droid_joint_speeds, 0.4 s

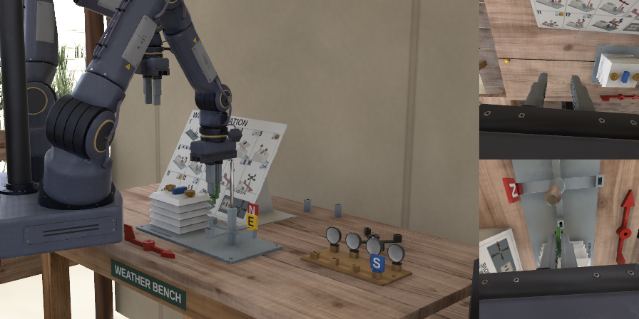R joints -37 44 -22 109 -6 37 100, 417 -71 133, 0 0 -100, -96 -26 0, 5. L joints -22 9 -29 101 -17 69 12, 402 300 315, 0 0 -100, 21 -98 0, 34. Torso joints 576. Base. Camera -310 -1598 533, 45 87 -19, 89 -46 0

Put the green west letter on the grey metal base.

[0.03, 0.11, 0.01, 0.03, 0.02, -0.14, 0.00, 1.00, 0.00, -0.01, 0.00, 0.01, 0.00, 0.00, 0.00, 0.69, 0.000, 0.000, 0.000, 0.000]
